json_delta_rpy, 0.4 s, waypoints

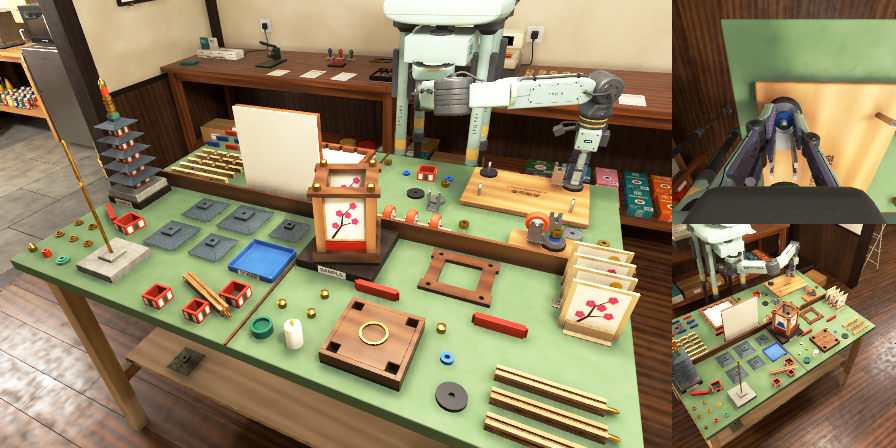R 398 465 56, 0 0 -100, 100 -1 0, 21. Base. Camera 1622 347 642, -73 -39 -56, -43 90 -5

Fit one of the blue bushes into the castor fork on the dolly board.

{"arm": {"position": {"x": 0.0, "y": 0.0, "z": -1.0}, "grip": 0.51}}
